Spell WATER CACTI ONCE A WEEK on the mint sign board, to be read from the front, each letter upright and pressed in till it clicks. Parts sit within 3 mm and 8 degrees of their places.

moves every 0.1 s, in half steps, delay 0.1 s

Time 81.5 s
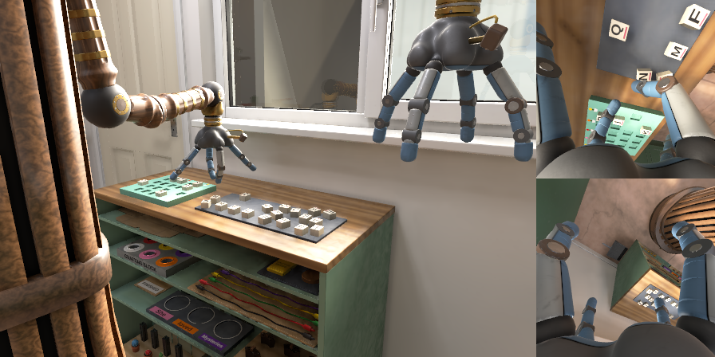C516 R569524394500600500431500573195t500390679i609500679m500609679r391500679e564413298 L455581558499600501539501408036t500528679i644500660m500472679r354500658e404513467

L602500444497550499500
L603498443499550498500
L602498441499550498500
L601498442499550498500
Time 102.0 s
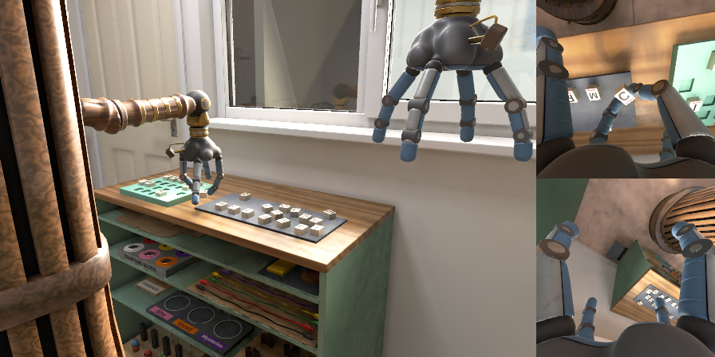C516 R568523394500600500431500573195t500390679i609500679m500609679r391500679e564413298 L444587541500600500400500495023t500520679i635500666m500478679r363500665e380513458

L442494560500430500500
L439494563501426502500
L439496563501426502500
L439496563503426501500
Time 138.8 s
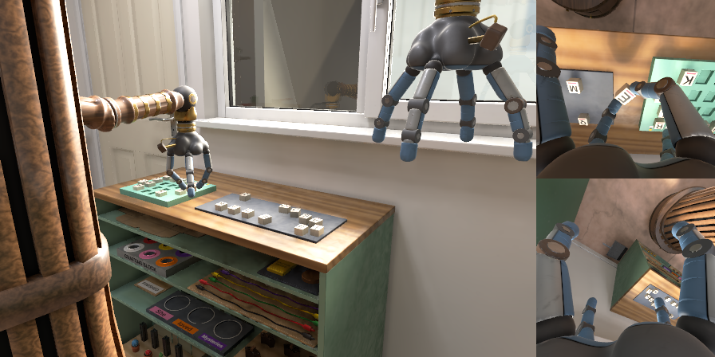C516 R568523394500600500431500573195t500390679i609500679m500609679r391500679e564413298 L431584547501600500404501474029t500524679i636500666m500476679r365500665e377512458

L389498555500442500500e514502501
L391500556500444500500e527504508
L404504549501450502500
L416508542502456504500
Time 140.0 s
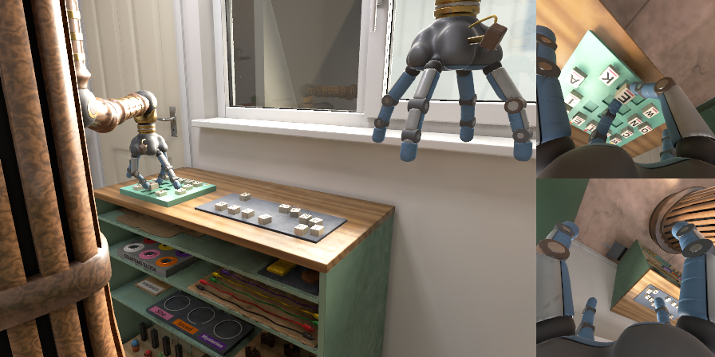C516 R568523394500600500431500573195t500390679i609500679m500609679r391500679e564413298 L395588565500600500441500419029t500524679i636500666m500476679r364500665e387513461

L498512501
L497524499
L497522499
L498514501
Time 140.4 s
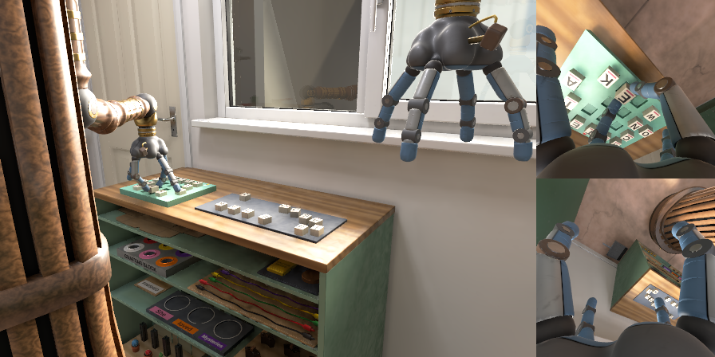C516 R568523394500600500431500573195t500390679i609500679m500609679r391500679e564413298 L395591565500600500441500419029t500524679i636500666m500476679r365500665e387513462

L498508501
L499506498
L499504498
hold
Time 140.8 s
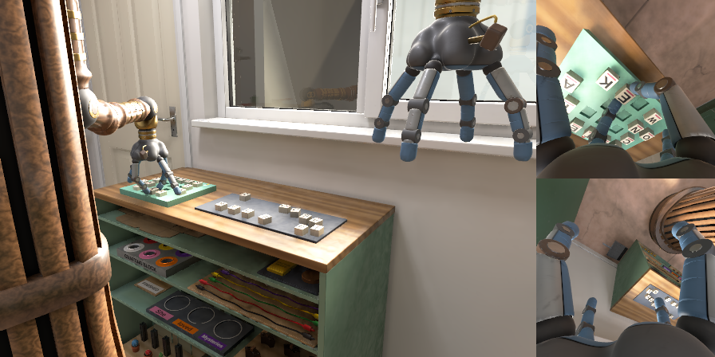C516 R568523394500600500431500573195t500390679i609500679m500609679r391500679e564413298 L395593565500600500441500419029t500524679i636500666m500476679r365500665e388513462

L497500499
hold
Lm500502499
L497502499t500499500m500501500
Lt500501500m500499500
Lt500502500m500499500
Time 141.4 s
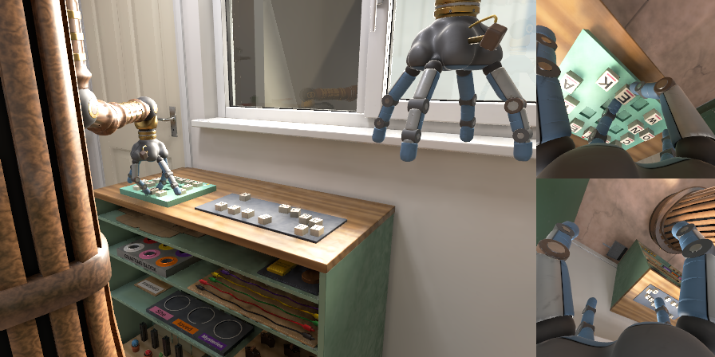C516 R568523394500600500431500573195t500390679i609500679m500609679r391500679e564413298 L395593565500600500441500419029t500524679i636500666m500475679r364500665e387513462

Lt500502500m500498500
hold
L498498501
L498482501i503500498r497500498
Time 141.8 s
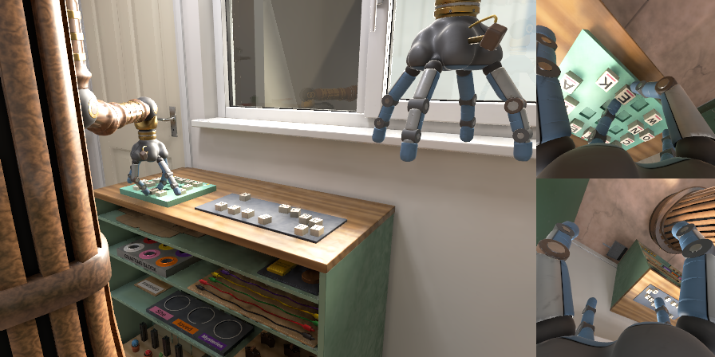C516 R568523394500600500431500573195t500390679i609500679m500609679r391500679e564413298 L395593565500600500441500419033t500526679i636500666m500473679r364500665e387513462

L502466499i510500492m500501499r490500492
L522464490t500498499i506500495m500504498r493500495
L547468481500498500500t500499500i507500494m500501500r492500494
L576472472t500498499i500500499m500503499r499500500
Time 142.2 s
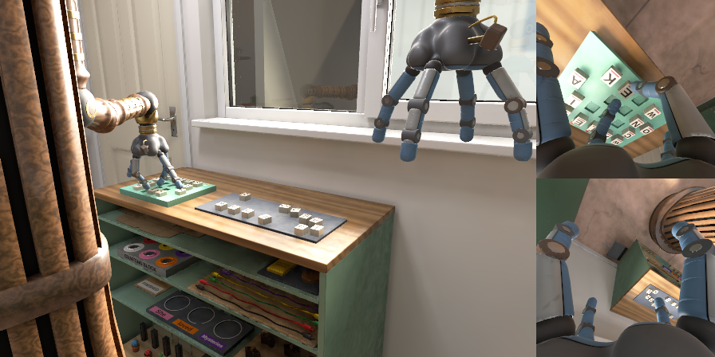C516 R568523394500600500431500573195t500390679i609500679m500609679r391500679e564413298 L397587564500600500441500419032t500526679i643500661m500474678r358500660e386513461

L601476463500498500500i497500502r504500503
L614484458499496498500t500500501i502500498m500500501r500500499
L622492456t500501501r498500498
L623496455499498498500i504500497
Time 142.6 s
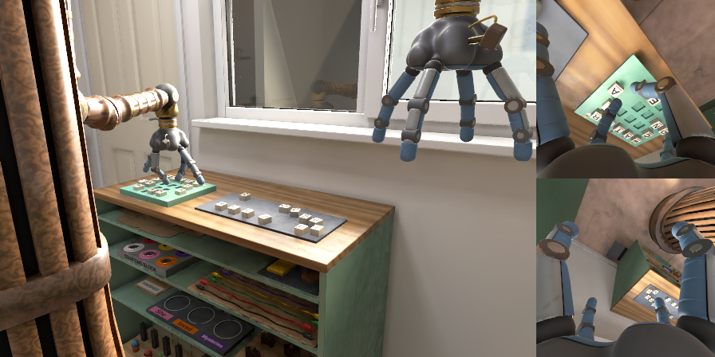C516 R568523394500600500431500573195t500390679i609500679m500609679r391500679e564413298 L418582556500600501443500418028t500524678i642500660m500476678r358500661e382513458

L622498456499498498500
L622498456499498498500
L622498456499498498500
L620498457497498499500
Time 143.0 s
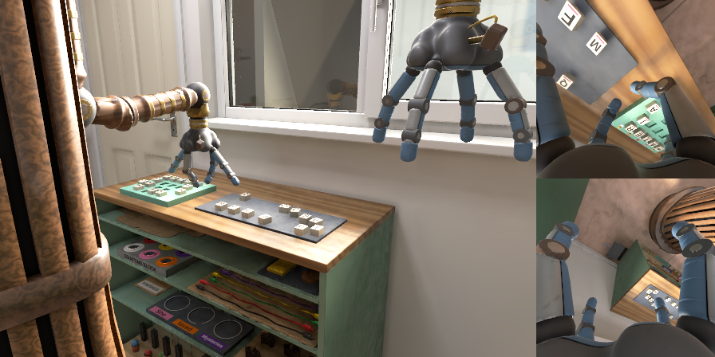C516 R568523394500600500431500573195t500390679i609500679m500609679r391500679e564413298 L446581546500600501445501417031t500525679i646500657m500475679r354500657e388513460

L620498457499496498500
L623498457
L620498457499498498500
L620498457499498498500
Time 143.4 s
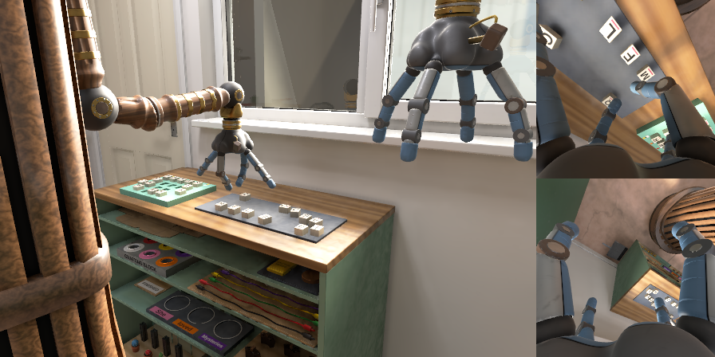C516 R569523394500600500431500573195t500390679i609500679m500609679r391500679e564413298 L474581536500600501447500415031t500525679i646500657m500475679r354500658e400513462

L620500457499498498500
L608510459499498498500e579486502
L591518466
L565524473501498497500
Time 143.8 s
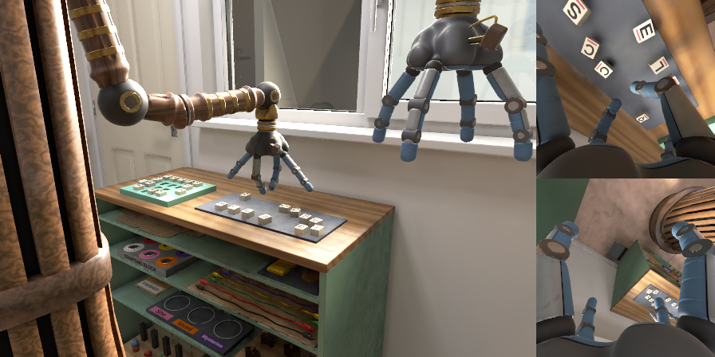C516 R569523394500600500431500573195t500390679i609500679m500609679r391500679e564413298 L501583527499600500448500414031t500525679i646500657m500475679r354500658e418511464

L540524485
L517520493
L502512499
L496506500
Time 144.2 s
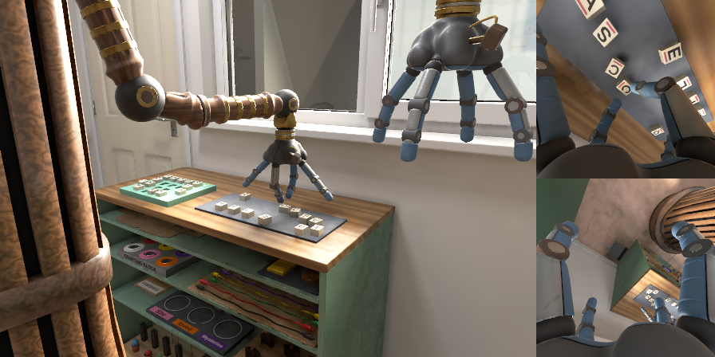C516 R569523394500600500431500573195t500390679i609500679m500609679r391500679e564413298 L512588523500600500449500414031t500525679i646500657m500475679r354500658e425509464

hold
hold
L498498501500500500500
L498502501
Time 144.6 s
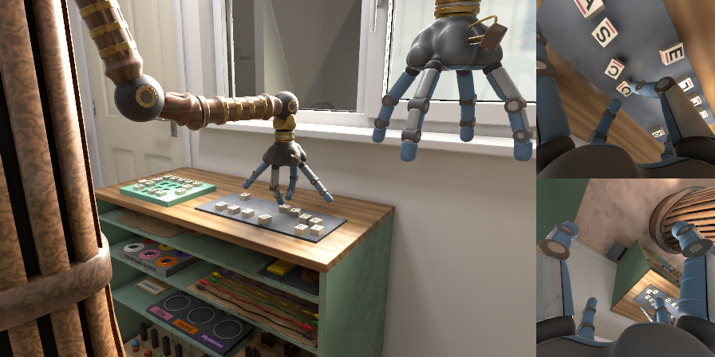C516 R568523394500600500431500573195t500390679i609500679m500609679r391500679e564413298 L512589523500600500449500414031t500525679i646500657m500475679r354500658e425509464

L497518499
L497534499
L497528499
L498514501t500497500m500504500
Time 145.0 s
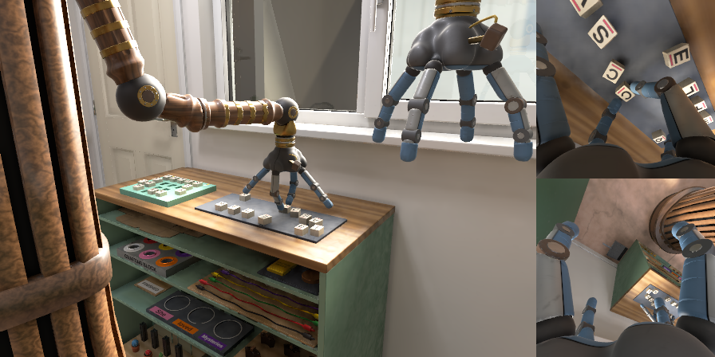C516 R568523394500600500431500573195t500390679i609500679m500609679r391500679e564413298 L512594523500600500449500414031t500525679i646500657m500475679r354500658e426509465

Lt500495500m500506500
L496500500t500495500
Lt500495500m500506499
Lt500498499i499500501m500504498
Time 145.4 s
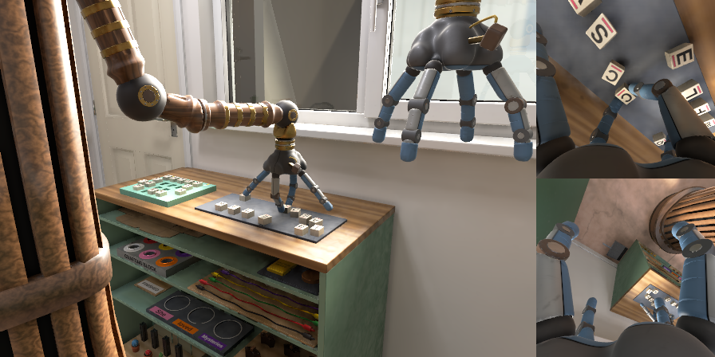C516 R568523394500600500431500573195t500390679i609500679m500609679r391500679e564413298 L512595523500600500449500414023t500521679i646500657m500479680r354500658e426508465

Lt500498498i496500503m500505497r504500504
L498496501i495500504r507500506
L498476501i495500505
L496458500i494500505m500503498r503500502
L485464506500506500500r503500502
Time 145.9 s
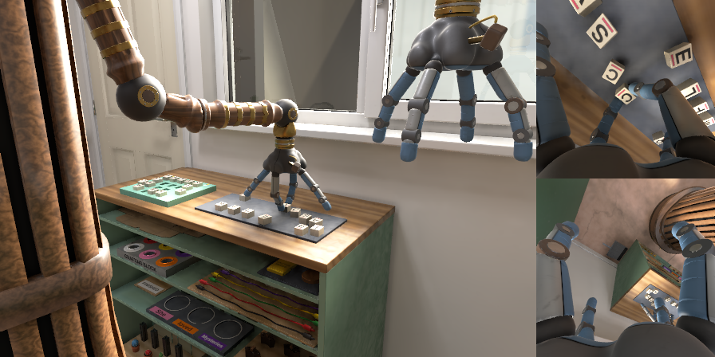C516 R569524394500600500431500573195t500390679i609500679m500609679r391500679e564413298 L512593523500600500449500414023t500522679i642500661m500480679r360500663e426509465

L474478515500512500500r503500502
L452486529500520500500
L428488544498530501500
L409490555498540501500
